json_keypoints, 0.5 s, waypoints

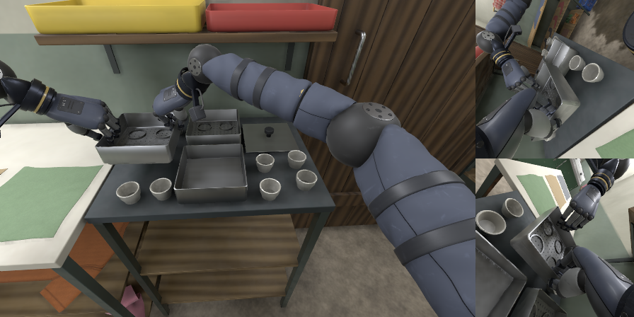R 643 172 106, 42 3 -91, -6 100 0, 0, tips 16 38 124, 22 50 126, 3 51 125, -12 51 122, -28 49 109. L 580 334 106, 42 3 -91, -6 100 0, 0, tips 15 -41 124, 19 -53 125, 2 -53 126, -12 -54 122, -27 -49 109. Base. Head 0 40. Camera 136 1 416, 77 0 -64, 0 -100 0
{"right": {"points": [592.3, 168.8, 215.2, 643.7, 162.2, 106.4, 642.5, 182.1, 106.5], "thumb": [15.5, 38.5, 123.9], "index": [22.1, 50.2, 125.7], "middle": [3.4, 50.6, 125.3], "ring": [-12.4, 50.5, 121.9], "little": [-27.7, 49.0, 109.4]}, "left": {"points": [529.3, 330.7, 215.2, 579.2, 343.7, 106.3, 580.3, 323.8, 106.3], "thumb": [14.9, -41.0, 123.6], "index": [19.1, -52.9, 125.1], "middle": [2.4, -53.4, 125.5], "ring": [-12.3, -53.9, 121.7], "little": [-27.4, -49.2, 109.4]}, "base": [0.0, 0.0, 0.000], "head": [-0.001, 0.697]}

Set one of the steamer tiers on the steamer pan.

{"right": {"points": [588.1, 167.9, 228.2, 639.5, 161.2, 119.5, 638.4, 181.1, 119.6], "thumb": [19.5, 69.6, 107.8], "index": [19.0, 30.5, 115.9], "middle": [5.2, 41.9, 120.2], "ring": [-11.6, 45.6, 119.9], "little": [-27.8, 49.4, 109.4]}, "left": {"points": [525.2, 330.7, 229.0, 575.1, 343.8, 120.2, 576.3, 323.9, 120.2], "thumb": [19.2, -71.0, 107.3], "index": [19.4, -34.8, 117.2], "middle": [4.4, -41.4, 119.5], "ring": [-11.6, -49.2, 119.7], "little": [-27.3, -49.2, 109.4]}, "base": [0.2, 0.0, 0.000], "head": [0.001, 0.697]}
